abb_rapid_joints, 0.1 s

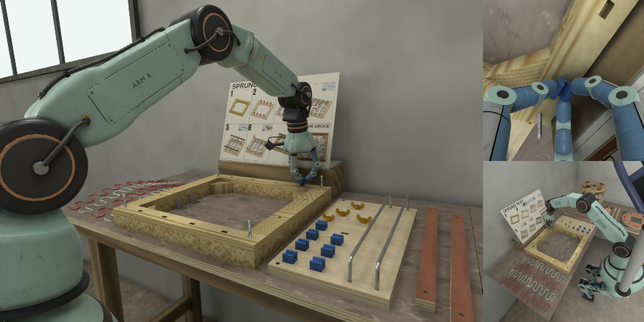R joints 9 41 63 4 55 -10, 648 -97 58, 18 0 -98, 98 -1 18, 19, tips 0 -16 145, 16 9 146, -16 9 146. Torso joints 152. Base. Camera -200 -458 283, 81 56 -18, 56 -83 -4
MoveAbsJ [8.9,41.0,62.9,3.7,54.7,-9.6], vmax, fine, tool0;
g_MoveTo 18.9;
Set_thumb [0.0,-16.4,145.2];
Set_index [15.6,8.9,145.9];
Set_middle [-15.6,8.9,145.9];
Set_torso [151.7];
Set_base [0.0,0.0,0.0];

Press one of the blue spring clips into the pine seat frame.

MoveAbsJ [8.9,41.0,63.1,3.7,54.5,-9.6], vmax, fine, tool0;
g_MoveTo 4.3;
Set_thumb [0.0,-5.0,139.6];
Set_index [-4.4,1.6,135.8];
Set_middle [4.3,1.6,135.8];
Set_base [-0.1,0.1,0.0];
